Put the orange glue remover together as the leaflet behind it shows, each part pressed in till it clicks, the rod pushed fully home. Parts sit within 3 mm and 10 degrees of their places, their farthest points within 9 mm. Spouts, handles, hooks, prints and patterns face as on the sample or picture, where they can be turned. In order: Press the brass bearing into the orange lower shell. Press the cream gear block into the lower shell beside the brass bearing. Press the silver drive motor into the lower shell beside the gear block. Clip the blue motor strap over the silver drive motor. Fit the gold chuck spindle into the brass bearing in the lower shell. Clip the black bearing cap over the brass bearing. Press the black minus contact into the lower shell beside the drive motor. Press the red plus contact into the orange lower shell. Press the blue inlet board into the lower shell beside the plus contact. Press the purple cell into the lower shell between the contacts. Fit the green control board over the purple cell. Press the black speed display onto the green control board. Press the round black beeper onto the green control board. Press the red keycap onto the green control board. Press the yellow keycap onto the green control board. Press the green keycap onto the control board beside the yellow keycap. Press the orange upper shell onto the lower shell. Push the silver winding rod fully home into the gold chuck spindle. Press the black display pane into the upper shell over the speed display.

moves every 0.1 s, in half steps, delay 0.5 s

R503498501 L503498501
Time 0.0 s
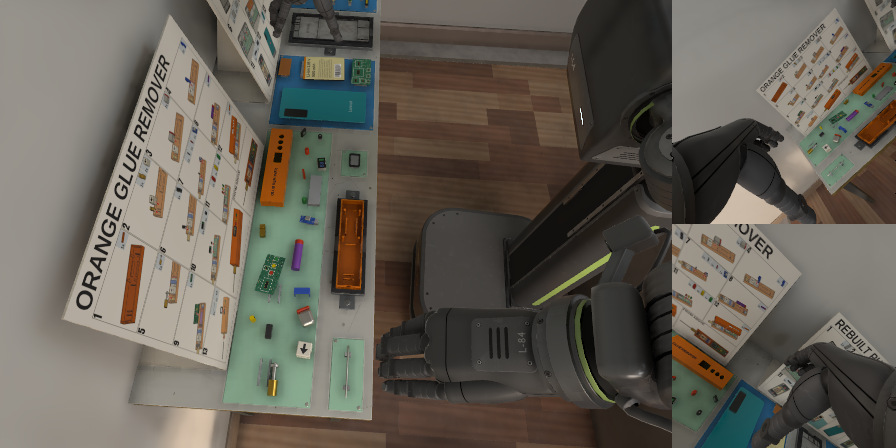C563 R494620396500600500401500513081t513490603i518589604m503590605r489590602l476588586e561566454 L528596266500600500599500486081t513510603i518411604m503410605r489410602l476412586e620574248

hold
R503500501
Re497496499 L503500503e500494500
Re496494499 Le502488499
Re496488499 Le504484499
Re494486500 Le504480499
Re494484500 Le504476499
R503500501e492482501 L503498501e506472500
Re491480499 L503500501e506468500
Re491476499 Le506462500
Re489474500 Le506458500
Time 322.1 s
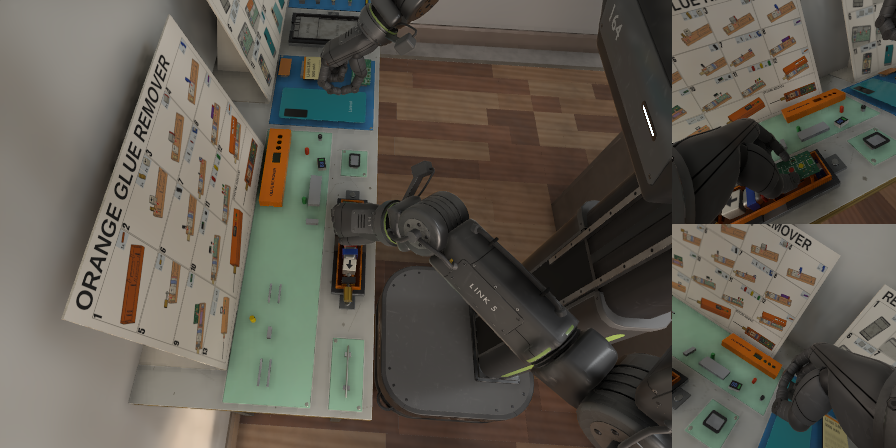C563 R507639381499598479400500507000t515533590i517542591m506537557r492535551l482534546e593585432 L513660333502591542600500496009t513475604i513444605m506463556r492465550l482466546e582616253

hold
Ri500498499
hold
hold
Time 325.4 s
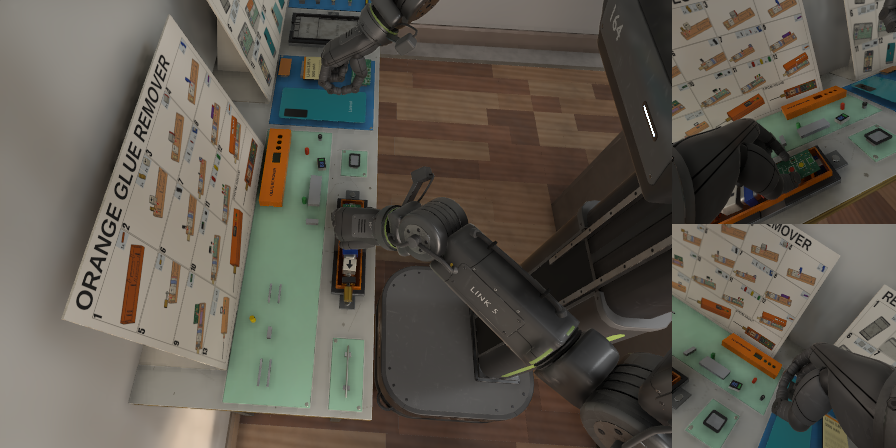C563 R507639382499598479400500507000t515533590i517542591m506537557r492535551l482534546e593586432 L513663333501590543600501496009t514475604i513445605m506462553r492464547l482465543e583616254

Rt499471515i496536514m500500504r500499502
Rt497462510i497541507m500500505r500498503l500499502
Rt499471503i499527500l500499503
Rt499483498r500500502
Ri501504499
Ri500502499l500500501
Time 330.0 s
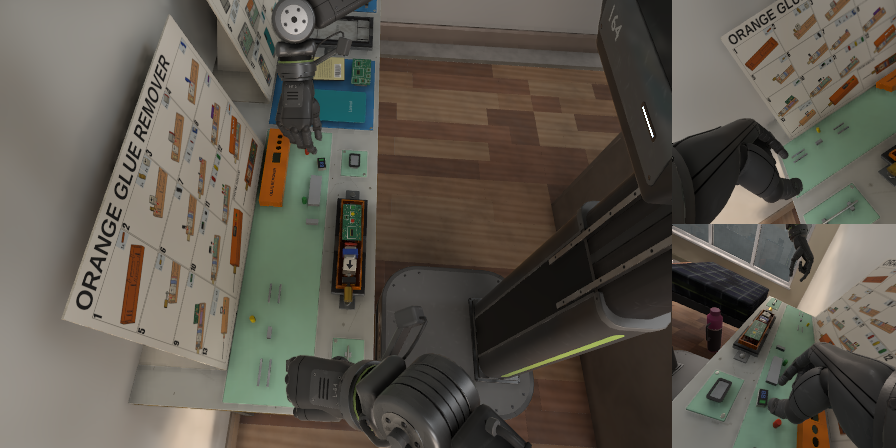C563 R496657369527596494478500402011t512523604i513556606m505537562r492534556l482533550e554590420 L499640269501598521600500493017t513482605i513440606m506464563r492467556l482467550e575586204

hold
hold
hold
hold
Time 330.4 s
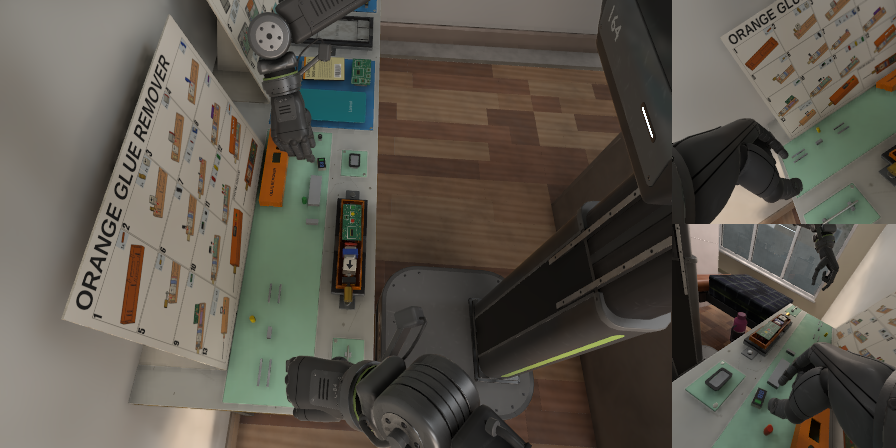C563 R495659366529596500501499400011t512523604i513556606m505537562r492534556l482533550e544590412 L499640269501598521600500493017t513482605i513440606m506464563r492467556l482467550e575586204

hold
hold
L503498501
hold
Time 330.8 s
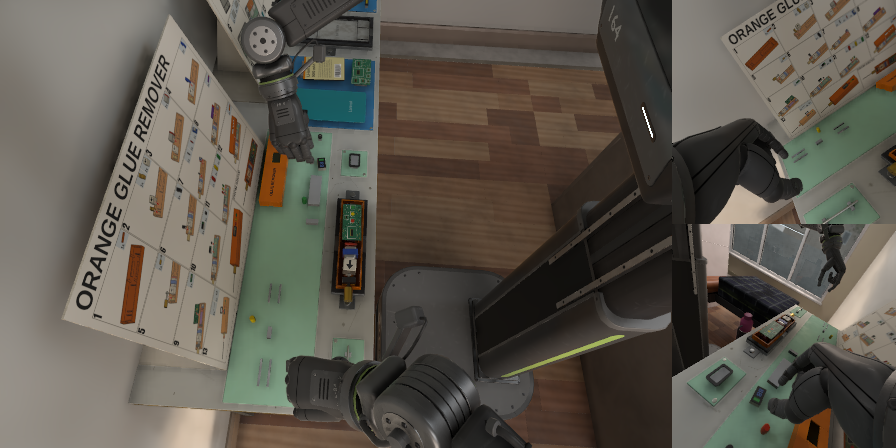C563 R494660366529596502505500400011t512523604i513556606m505537562r492534556l482533550e541588411 L499640269501598521600500493017t513482605i513440606m506464563r492467556l482467550e575586204

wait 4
R504500501
R506502500499498496500e493494498
R515508501500498489500e485492493
R522514503500496481500e477492483
R524522502501496478500e476498474
R524528502502498480500e477502470
R517528500502498487500e481504471
R511526500e485502476
R505520502e488500483
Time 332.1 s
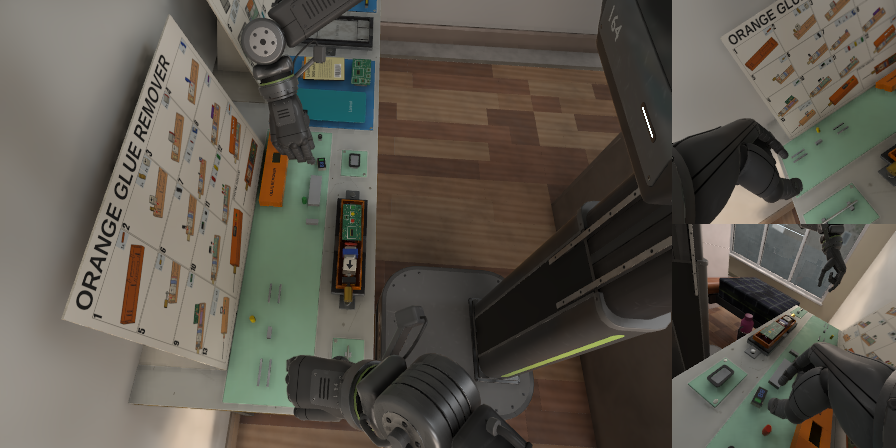C563 R495660366531595502506500400011t512523604i513556606m505537562r492534556l482533550e540587411 L499640269501598521600500493017t513482605i513440606m506464563r492467556l482467550e575586204

R503512501e490498489
Re492496494
hold
hold
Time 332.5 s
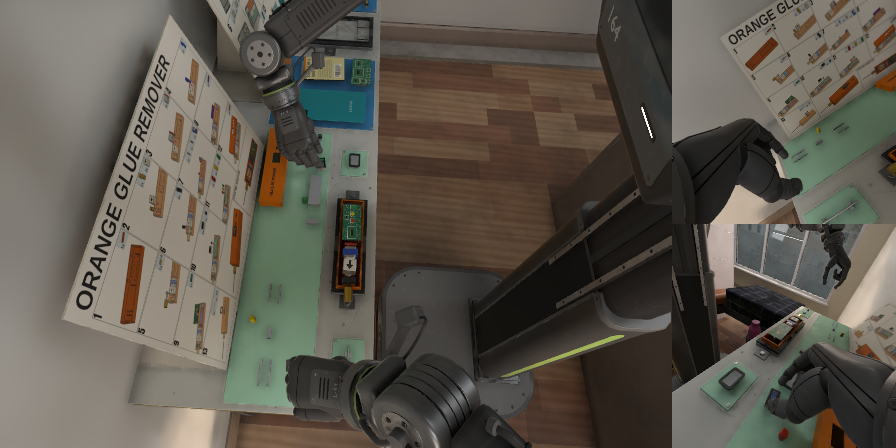C563 R498664366541591503507500400011t512523604i513556606m505537562r492534556l482533550e537587407 L499639269501598521600500493017t513482605i513440606m506464563r492467556l482467550e575586204

hold
hold
hold
hold
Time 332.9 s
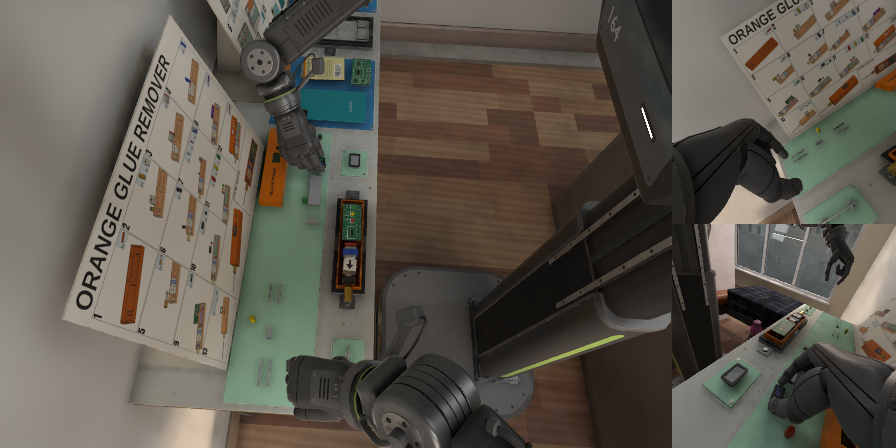C563 R499667366542591503508500400011t512523604i513556606m505537562r492534556l482533550e535587405 L499640269501598521600500493017t513482605i513440606m506464563r492467556l482467550e575586204

R503498501
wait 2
Rt500502500i500496500
Ri500497499
Rt501507499i501492498m500500499r500500498l500500499
Rt500503500i500498500m500499500r499500500
R503500501t500503499i500497499
Rt500504499i500495499m500500497r500500498l500500498
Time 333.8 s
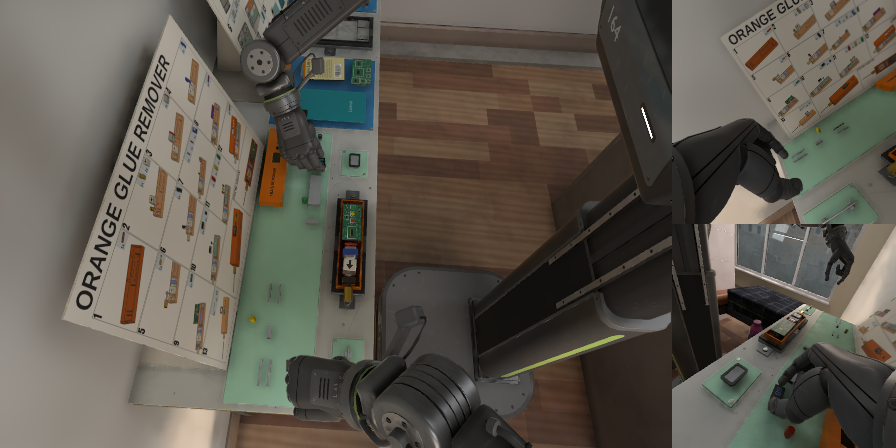C563 R499667366542591503508500400011t512523604i513556606m505537562r492534556l482533550e535587405 L499640269501598521600500493017t513482605i513440606m506464563r492467556l482467550e575586204

Rt500502499i501496499m500500497
hold
Rt500504499i501495499m500500497r500500498l500500498
Rr500500498
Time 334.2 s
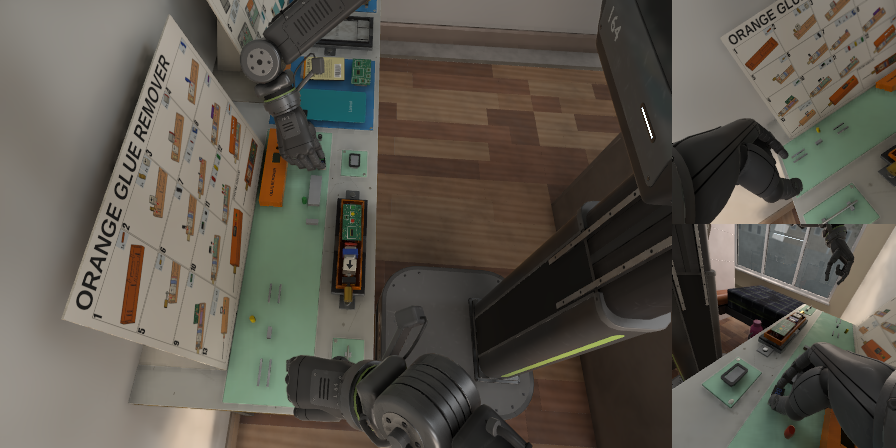C563 R499667366542591503508500400003t513528604i513550605m506536562r492534555l482533549e535587405 L499640269501598521600500493017t513482605i513440606m506464563r492467556l482467550e575586204

Rt500505499r500500498
Rt500506499i500494498m500500498r500501498l501501498
Rt501507498i501493497m500500498
Rt500509498i501491497m500500497r500501498
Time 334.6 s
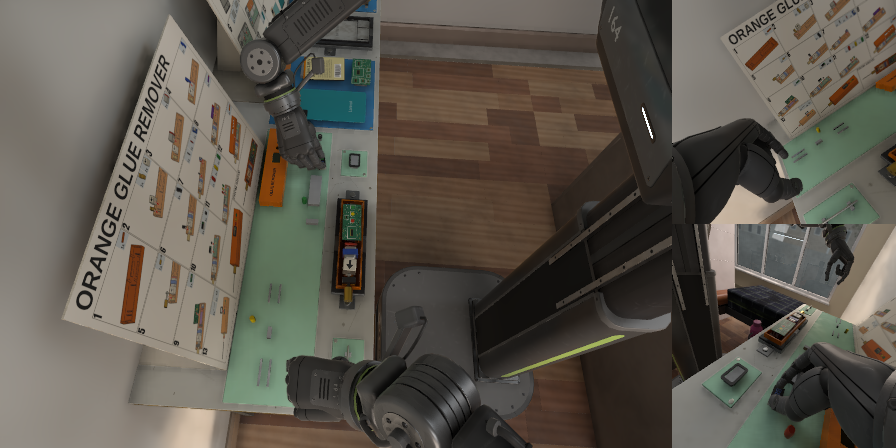C563 R499667367542591503508500400003t513527604i514549605m506536559r492533553l482533548e535587405 L499640269501598521600500493017t513482605i513440606m506464563r492467556l482467550e575586204

R503498501i502492497r500501498l500501498
R503496501m500501498
R503488501i501492497r500501498
R502478499t501503499i500496499
R504462494i500498499m500500501r499500501l500500501e497474529
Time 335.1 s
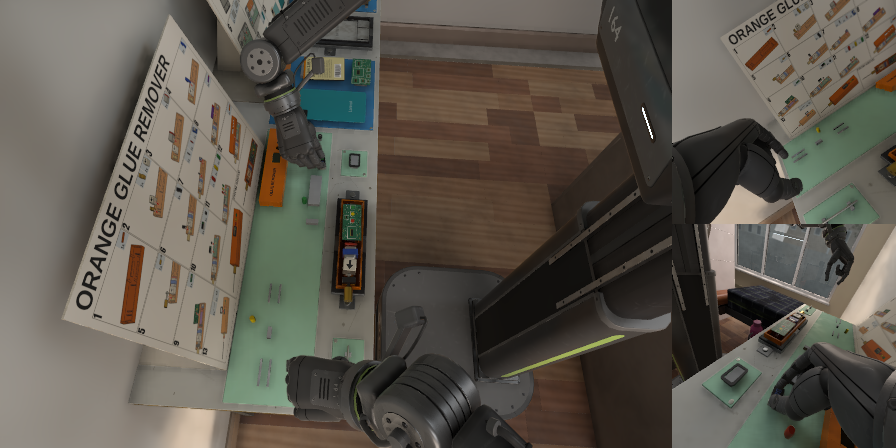C563 R499667367542591503508500400003t513527604i513549605m506537556r492534550l482534545e535587405 L499640269501598521600500493017t513482605i513440606m506464563r492467556l482467550e575586204

R509450482500502500500t501503499m500499502l500499502e499470534
R518452455498506501500t500502499i500498499m500499503r500500502e503474533
R527460427497510499500i500497499r500500502l500499502
R538476398499514498500
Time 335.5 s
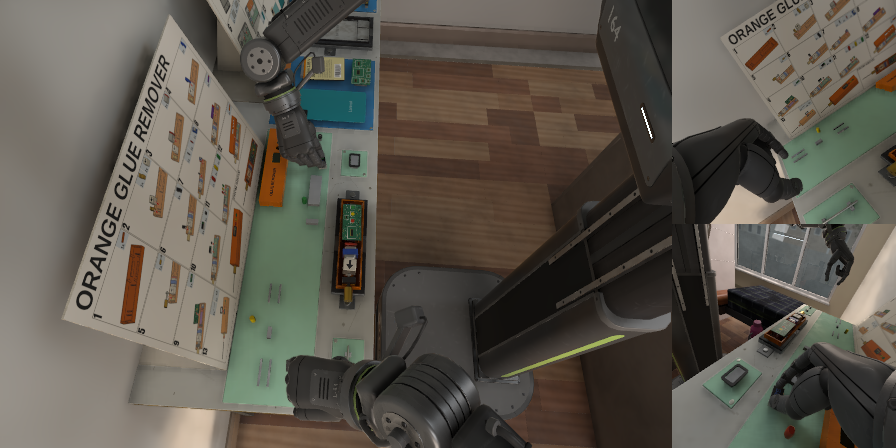C563 R499665367542591503508500400004t512527604i514549605m506538553r492535548l482535543e535586406 L499640269501598521600500493017t513482605i513440606m506464563r492467556l482467550e575586204

R544486377499516498500t500503499m500500501
R548494365500518500500
R549496362498518501500t500505499i500496499r500500499
R544498379498516501500t501506499i501494499m500501499l501500499
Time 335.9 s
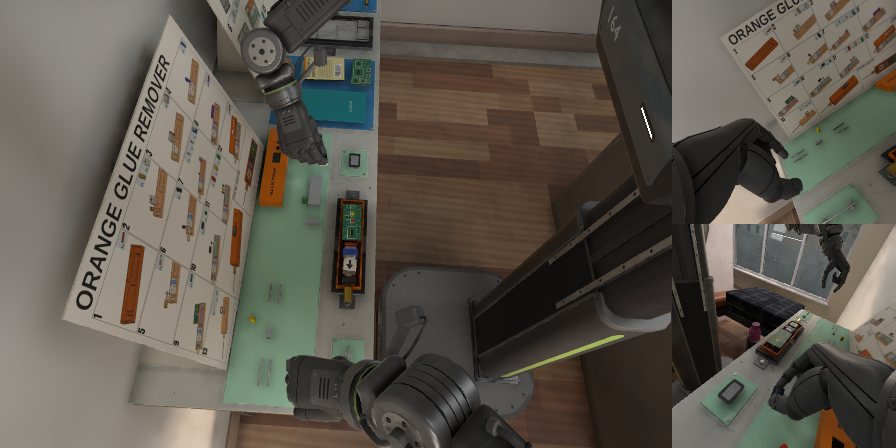C563 R501659361542591502505500400004t513527604i513549605m506537556r492535550l482534545e536582411 L499639269501598521600500493017t513482605i513440606m506464563r492467556l482467550e575586204

R537500400498514501500t501507498i501493498m500501498r500500498l501501498
R525500432t501508497
R516500461t500503499i500496499m500500498r500501498l500501499
R509500482i500497499m500499500r500501500
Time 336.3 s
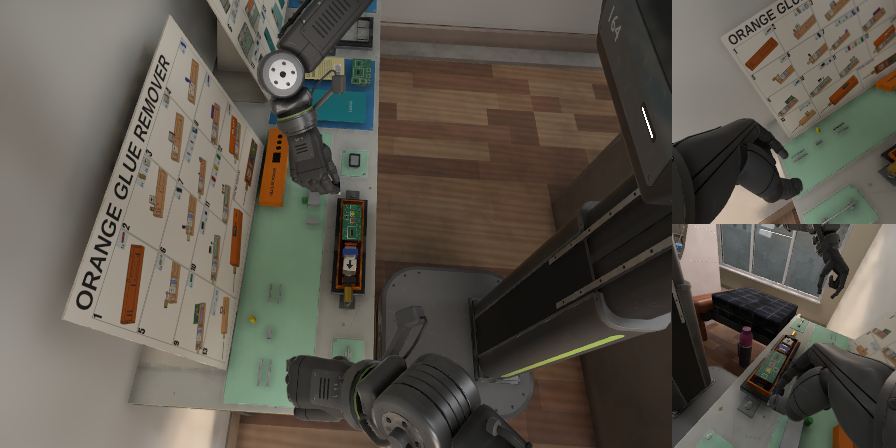C563 R506657344542591500498501400004t513527604i513549605m506537557r491535551l482534546e536584410 L499640269501598521600500493017t513482605i513440606m506464563r492467556l482467550e575586204

Rm500499501r500500501l500499501
Rt500503499m500500502r500499502
hold
hold
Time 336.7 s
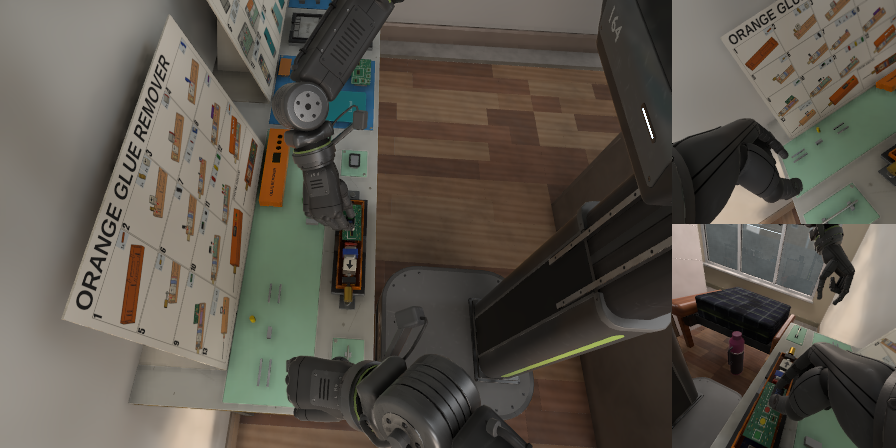C563 R512657329542591496491500400004t513527604i513549605m506538555r492535549l482535544e536587406 L499640269501598521600500493017t513482605i513440606m506464563r492467556l482467550e575586204

hold
hold
hold
R503500501
R503502501
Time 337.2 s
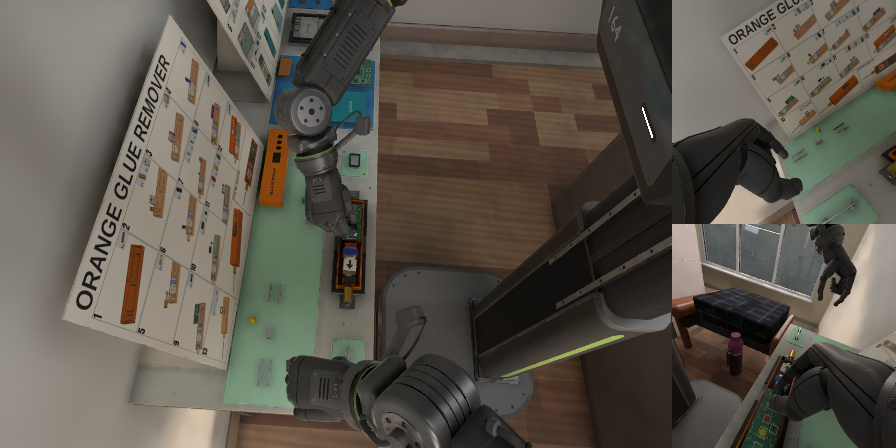C563 R512657328542591496491500400004t513527604i513549605m506537556r492535550l482534545e536588405 L499640269501598521600500493017t513482605i513440606m506464563r492467556l482467550e575586204

R503506501500498500500
R503510501
R503512501
R503512501500498500500
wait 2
Rl500500501
Rt500502500i501496499
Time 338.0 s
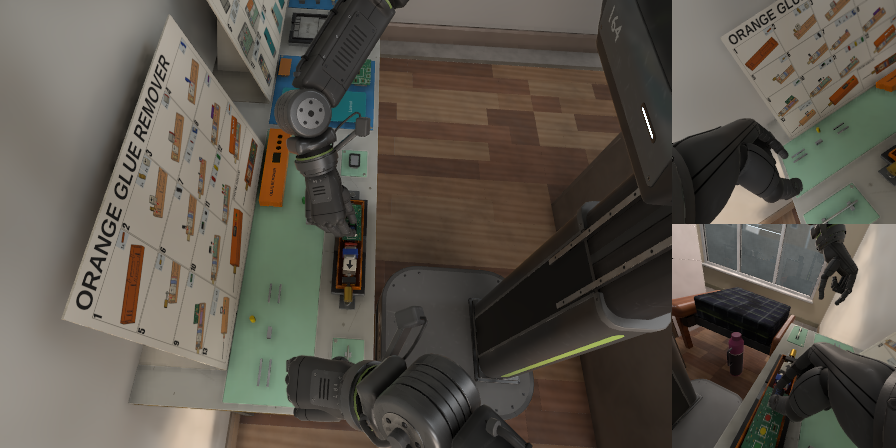C563 R512659328542591496491500400004t513527604i513549605m506537556r492535550l482534545e536588404 L499640269501598521600500493017t513482605i513440606m506464563r492467556l482467550e575586204

Ri501495498m500500499r500501499l500501500
Rt500503499i501494498l500501499
Rt500503499i501493497m500500498r500501498l501501498
Rt499503499m500500498r500501498
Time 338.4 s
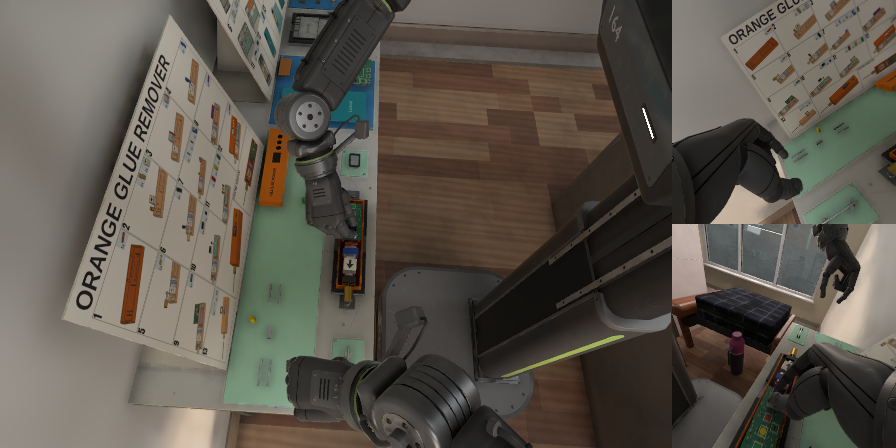C563 R512660328542591497492500400000t513530603i513549605m506537556r492535550l482534545e536589404 L499640269501598521600500493017t513482605i513440606m506464563r492467556l482467550e575586204

Ri501493497l500500498
Rm500500498
Rr500500499
hold
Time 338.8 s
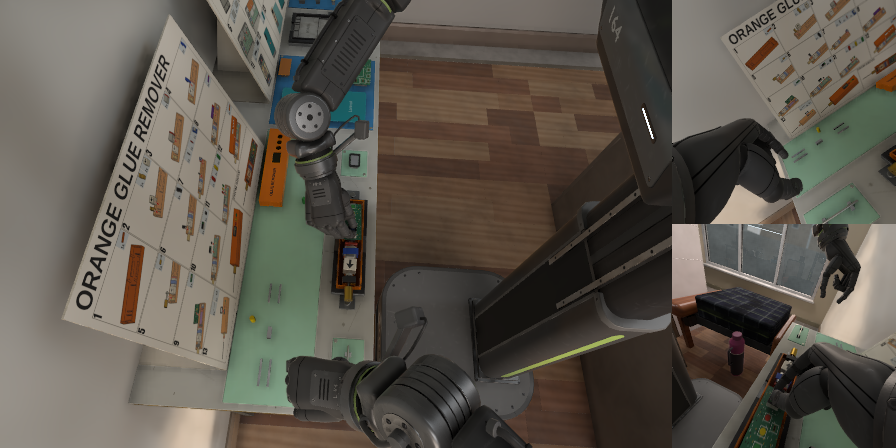C563 R512660327542591497492500400000t514533602i514548605m506537555r492536549l482535545e536589404 L499640269501598521600500493017t513482605i513440606m506464563r492467556l482467550e575586204

hold
R501500504500498500500
R502502506500496500500l500501500
R502502506500492500500
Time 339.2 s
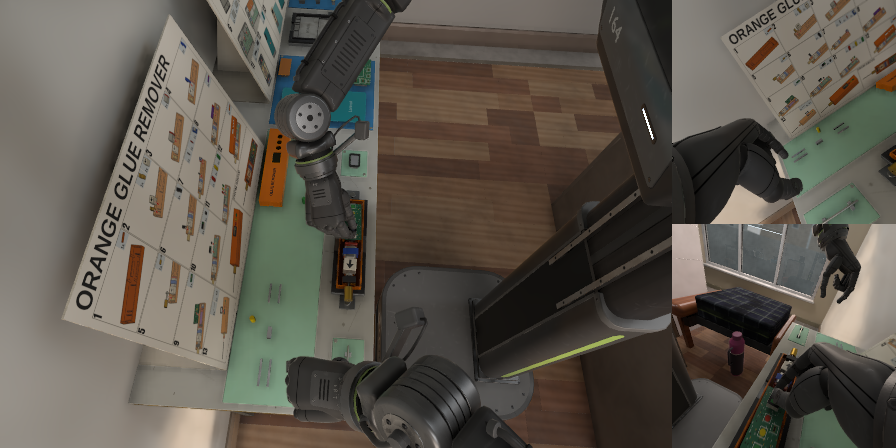C563 R512660327542591497492500400000t514534602i514548604m506537553r492536547l481535543e536589404 L499640269501598521600500493017t513482605i513440606m506464563r492467556l482467550e575586204

R502504506500490500500
R501506504
R501510504
hold
R504510505t499500500
R504510505
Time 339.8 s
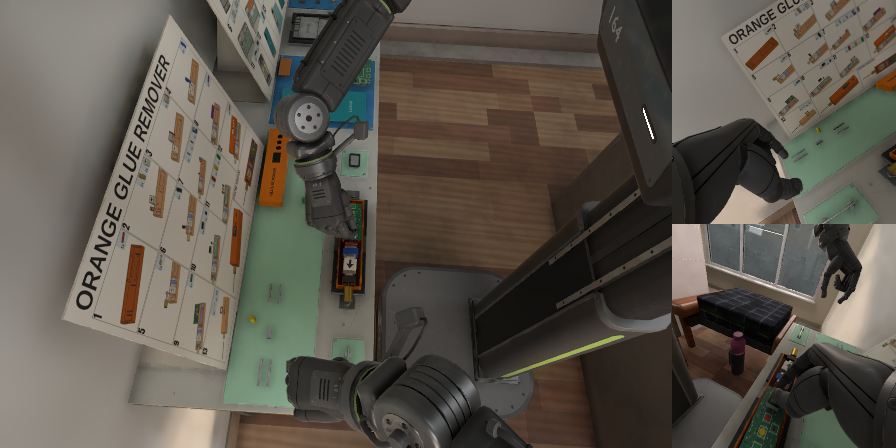C563 R512660327542591497494500400000t514535602i513548604m506537553r492536547l481535543e535589403 L499640269501598521600500493017t513482605i513440606m506464563r492467556l482467550e575586204

hold
hold
hold
hold
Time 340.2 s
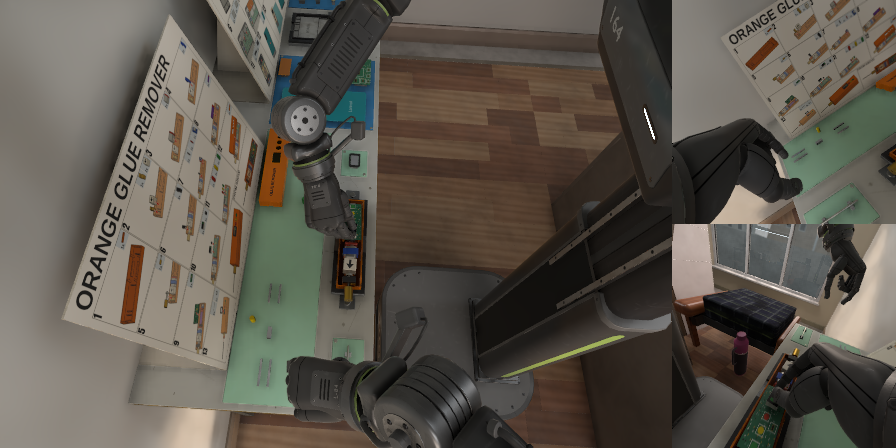C563 R512660327542591498497500400000t515536601i514548604m506537553r492536547l481535543e535589402 L500640269501598521600500493017t513482605i513440606m506464563r492467556l482467550e575586204

R505504507
R505500507
hold
hold
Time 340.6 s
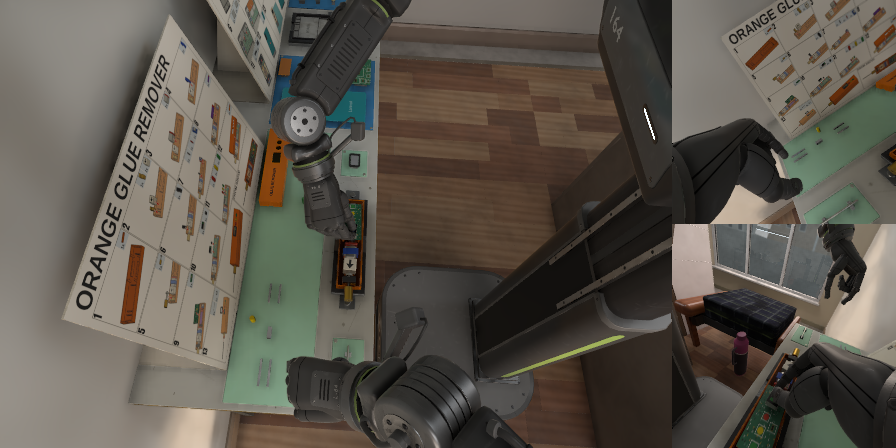C563 R512660327542591498497499400000t515535601i514548604m506537553r492536547l481535543e535589402 L500640269501598521600500493017t513482605i513440606m506464563r492467556l482467550e575586204

hold
hold
R504500505t499498501i501493498m499500501l500499501
R504498505t499494502i500499500m499500504r500499503l500500502
R504490505t499489503i500505501m500499507r500497505l501497504
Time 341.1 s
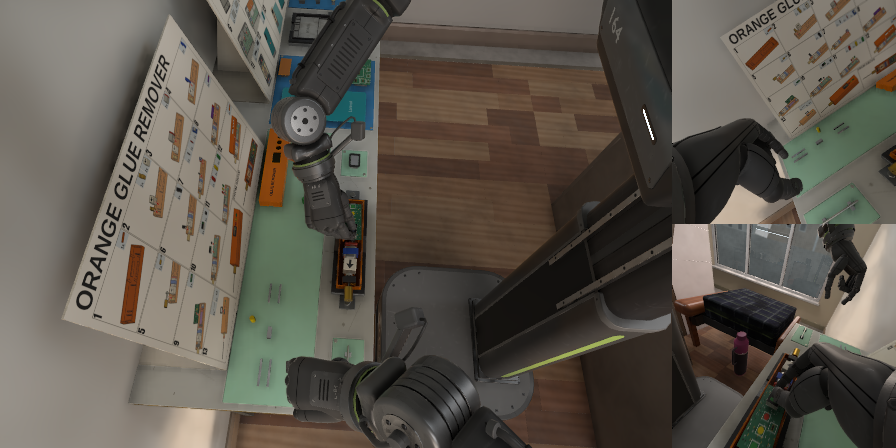C563 R512660327542591498497500400000t515536601i513548604m506537553r492536547l481535543e535589402 L499640269501598521600500493017t513482605i513440606m506464563r492467556l482467550e575586204

R504482505t498487503i499507501m500499505r500499504l501497505
R503470503t498488502i499507500l501498505
R502464499t499495501i499503500m500500502r500500502
R502468499t500499500i500501500
R502478499m500500502r500500502
Rm500500502r500500502
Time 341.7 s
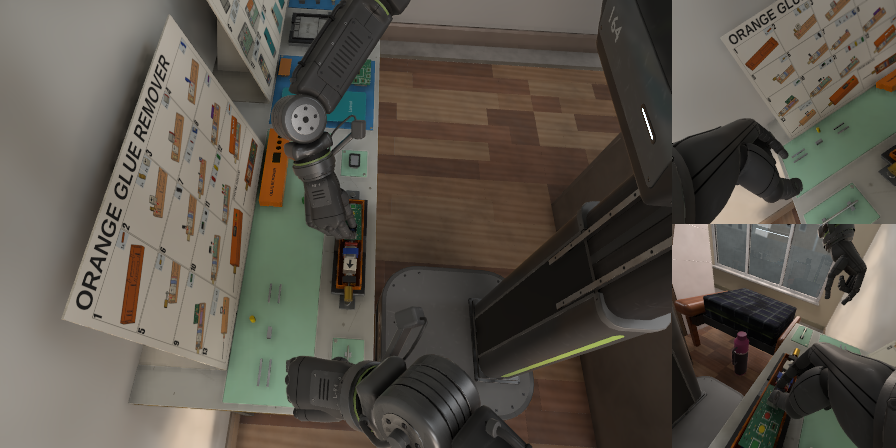C563 R512660328543591499497500400002t513530603i513551605m505536558r492534551l482533546e535589402 L499640269501598521600500493017t513482605i513440606m506464563r492467556l482467550e575586204

hold
hold
Rr500500501
hold
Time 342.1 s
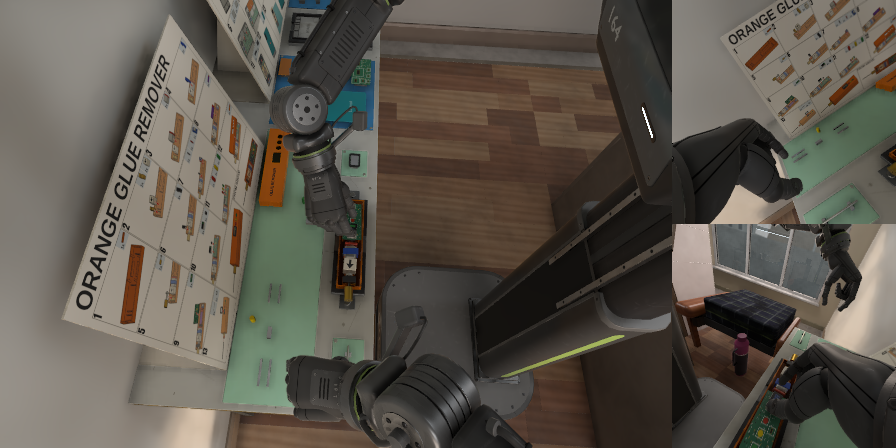C563 R512655328542591499497500400011t512522605i513556605m506536560r492534553l482532550e535587405 L499640269501598521600500493017t513482605i513440606m506464563r492467556l482467550e575586204

hold
Rt500499500i500501500
Rt500492502i499509502
Rt500481501i499521501
Rt500472499i500528498
Rt501475497i501523496
Ri501513497
Rt500492498
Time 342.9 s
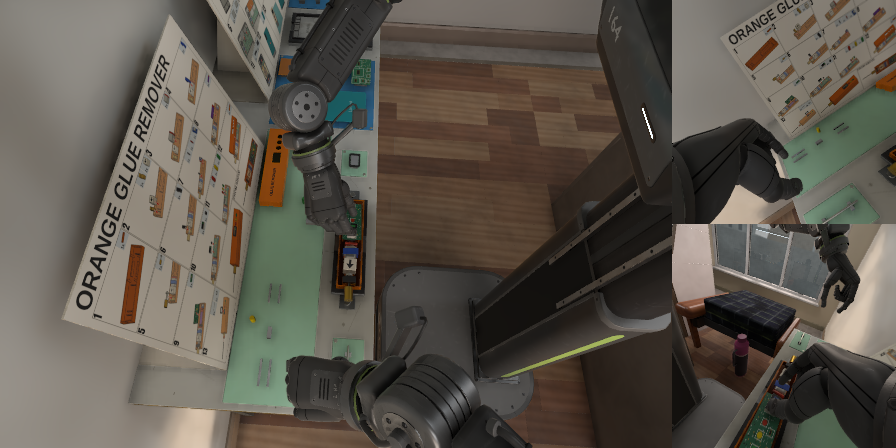C563 R512654328543591499497500400012t512522605i513557606m506536562r492534555l482532550e535587405 L499640269501598521600500493017t513482605i513440606m506464563r492467556l482467550e575586204

hold
hold
hold
hold
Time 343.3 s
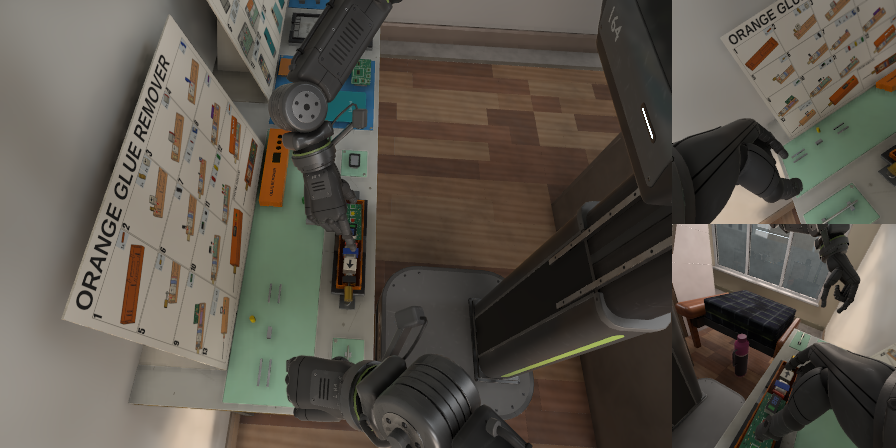C563 R512654328543591499497500400055t513494604i513586604m506536562r492534555l482532550e535587405 L499640269501598521600500493017t513482605i513440606m506464563r492467556l482467550e575586204

hold
R501498504t500508501i500493501
R500500506499502503500t501512498i500486494
R498500520499510504500t500515492i500483488
R495504534499520509500t500513487i500488487
R491506554500532511500t500511489i501490492e533486558
R488508570501540515500t500511494i501490498
R485510579502546516500t501510498i501488500
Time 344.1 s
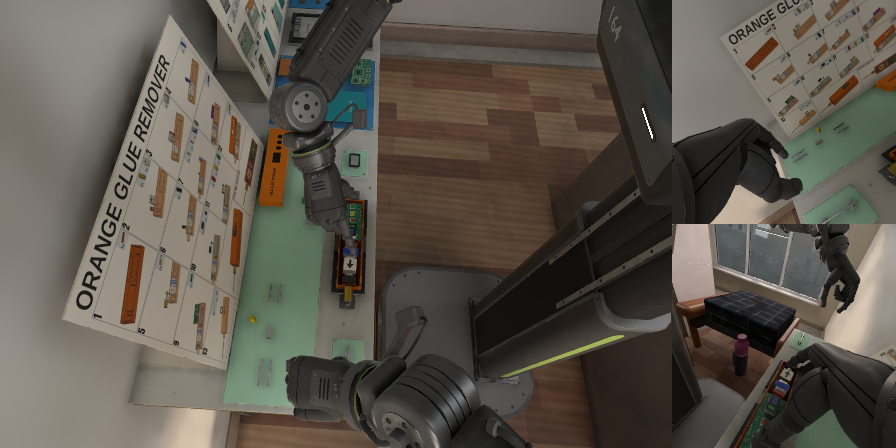C563 R512654328543591499497500400059t513491603i513587604m506536562r492534555l482532550e535587405 L499640269501598521600500493017t513482605i513440606m506464563r492467556l482467550e575586204

R485510584502550516500t501512499i501489500
R483510584502550518500i500495500
R484512586504550518500t501506500i501496500
R484512586506550517500t500504500i500498500
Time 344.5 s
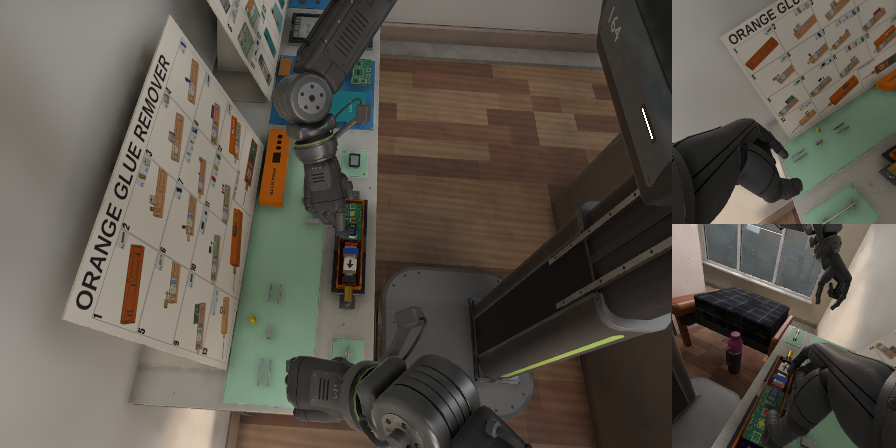C563 R511655333538592494486499401028t513510592i513566591m506536562r492534555l482532550e539585413 L499640269501598521600500493017t513482605i513440606m506464563r492467556l482467550e575586204

R485512586506552517500t500495500i501496499
R485510584508552516500t500497500i500499500
R484512582508552516500t500501500
R484512582510552516500t500503499i500499499r500500499
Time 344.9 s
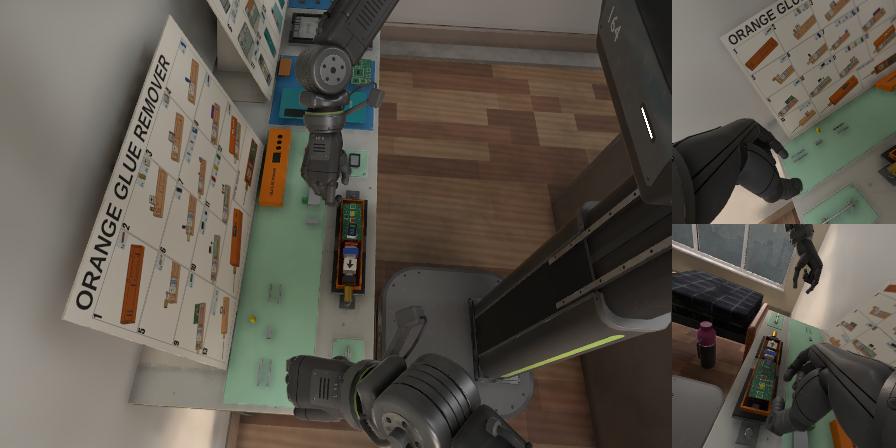C563 R508657345527595487461498408010t514523590i514555591m506536562r492534555l482532550e548582423 L499639269501598521600500493017t513482605i513440606m506464563r492467556l482467550e575586204

R483512580510550516500t500501500i500501500r500499500
R483512580512552515500t500501500i500499500
R482512582513552512500t500503499i500497499m500500499r500500499l500501499
R482512581515552512500t500501500i500499500m500500501r500501500l500501500
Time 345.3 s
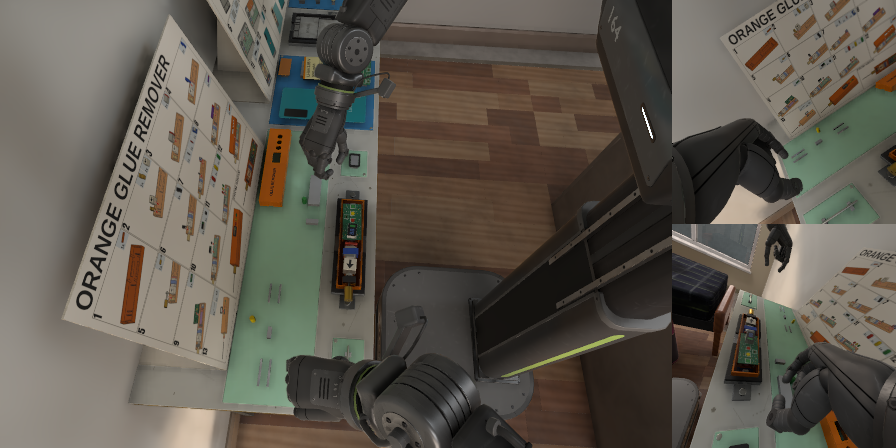C563 R505659357516597484440497420010t514521591i515552591m506536562r492534555l482532550e554579429 L499640269501598521600500493017t513482605i513440606m506464563r492467556l482467550e575586204

R482512581515550512500t500501500i500502501l500500501
R485510573514546510500r500500501
R488508562512540509500
R491506541510528505500
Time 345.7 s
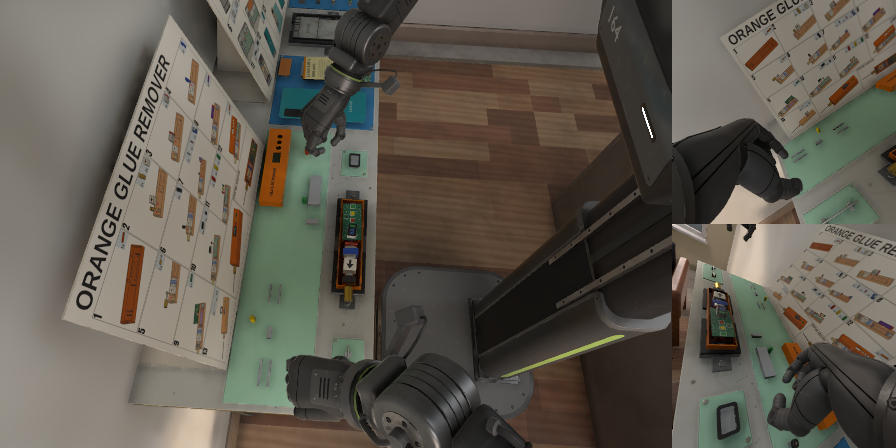C563 R501661369505599486421495438008t514524590i515552591m506536562r492533555l482532550e564579433 L499639269501598521600500493017t513482605i513440606m506464563r492467556l482467550e575586204

R496504525
hold
hold
hold
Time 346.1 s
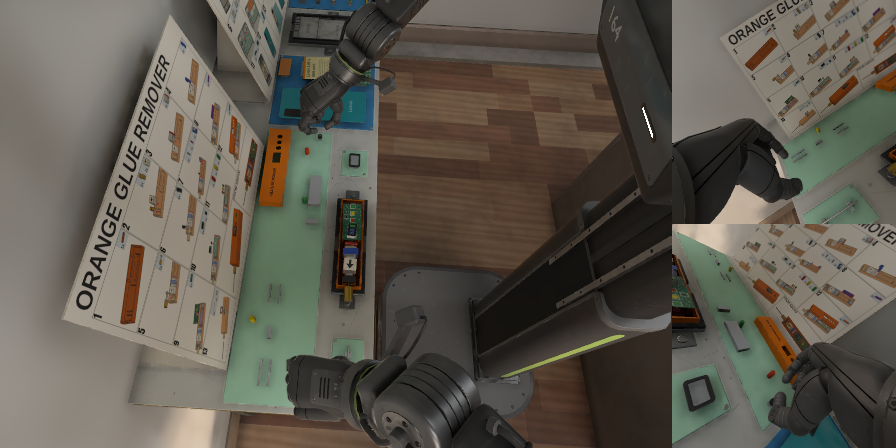C563 R498663383495600494407494463006t514526590i515553592m506536563r492534555l482533550e575585432 L499639269501598521600500493017t513482605i513440606m506464563r492467556l482467550e575586204

hold
hold
hold
hold
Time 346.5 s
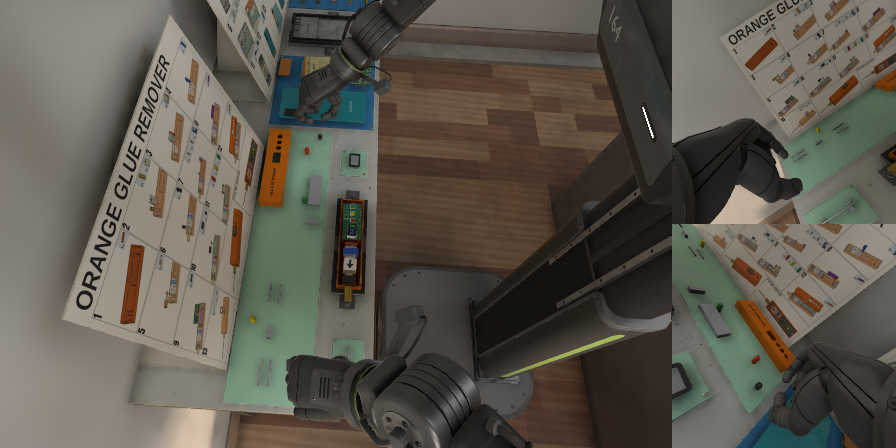C563 R497663387494600498404493472006t514526590i515553592m506536563r492534556l482533550e577586431 L499639269501598521600500493017t513482605i513440606m506464563r492467556l482467550e575586204

R501500497
R502502493
R505506483
R507514472498502501500
R509520471
R508526474
R507528483
R506526492
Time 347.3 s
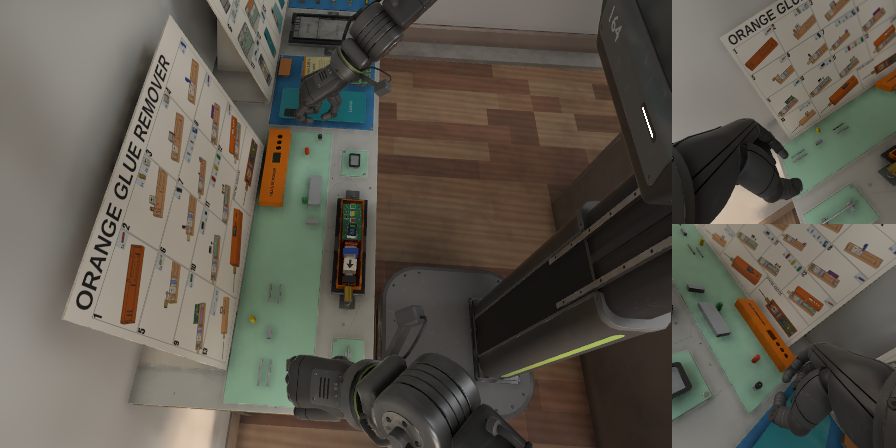C563 R497664387494600498404493472006t514526590i515553592m506536563r492534556l482533550e577586431 L499639269501598521600500493017t513482605i513440606m506464563r492467556l482467550e575586204

R503520497
hold
hold
hold
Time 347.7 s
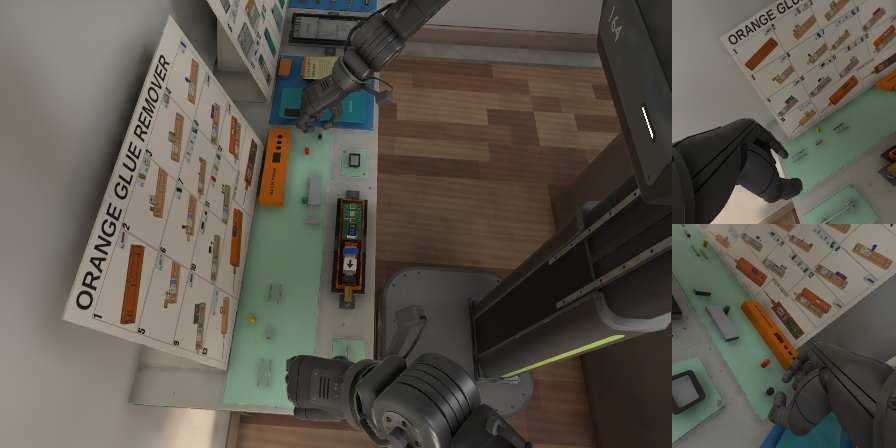C563 R498666383493600497404493473006t514526590i515553592m506536563r492534556l482533550e578590428 L499639269501598521600500493017t513482605i513440606m506464563r492467556l482467550e575586204

hold
Rt500503500i500497500
Rt500505500i500495500
Ri500495500
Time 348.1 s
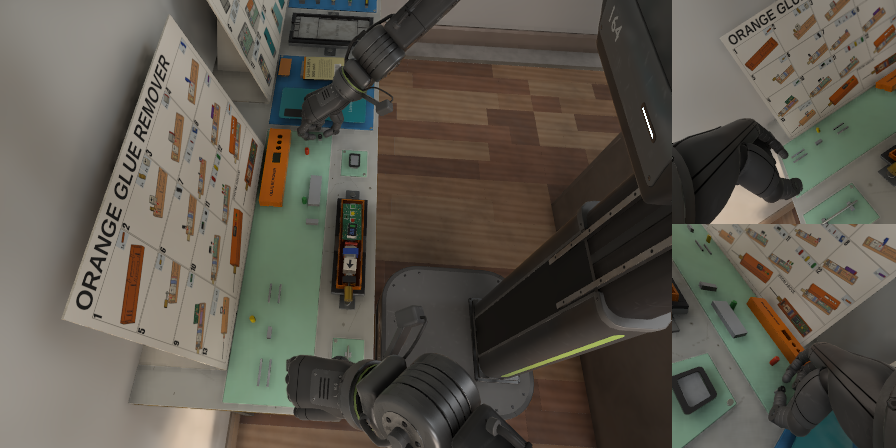C563 R498670382493600497404493473006t514526590i515553592m506536563r492534556l482533550e578592426 L499640269501598521600500493017t513482605i513440606m506464563r492467556l482467550e575586204

Rt500499500i500499499
Rt501501499i501497498m500500499r500500499l500500499
Rm500500497r500500497l501500498
Rt500503499
Rm500500497l501500498
